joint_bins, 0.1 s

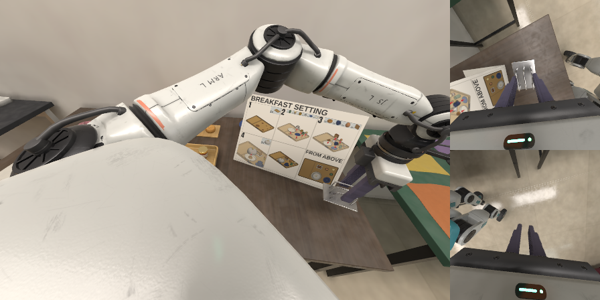R joints 79 96 -70 132 -83 97 10, 289 -392 1009, 0 0 -100, 44 -90 0, 18. L joints 104 7 -114 67 -69 76 -5, 543 37 961, 1 0 -100, -86 -51 -1, 43. Torso joints 398. Base. Head 54 46. Camera 117 65 1368, 41 57 -72, 81 -58 0

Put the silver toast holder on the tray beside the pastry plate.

128 128 128 128 128 128 128 36 133 141 126 148 125 125 135 75 128 128 128 128 128 128
